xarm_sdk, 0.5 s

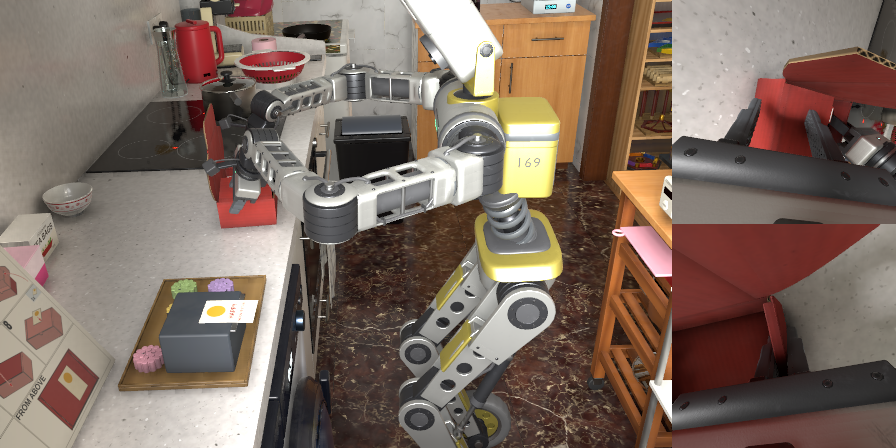R 579 -138 22, 37 6 -93, 16 -99 0, 9. L 548 55 79, 46 -47 -76, 12 -81 57, 55. Base. Camera 174 1309 684, 11 -88 -47, -99 -10 -5
right.set_servo_cartesian([578.9, -137.8, 22.0, 179.7, -22.0, 9.2])
right.set_gripper_position(68)
left.set_servo_cartesian([547.7, 55.1, 78.8, 142.8, -18.1, 21.9])
left.set_gripper_position(422)
base.move(0.0, 0.0, 0.0)

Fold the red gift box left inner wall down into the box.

right.set_servo_cartesian([578.8, -136.9, 22.1, 180.0, -22.0, 9.1])
right.set_gripper_position(0)
left.set_servo_cartesian([556.1, 38.9, 31.6, 169.9, -23.8, 12.9])
left.set_gripper_position(264)
base.move(-0.1, 0.0, 0.0)
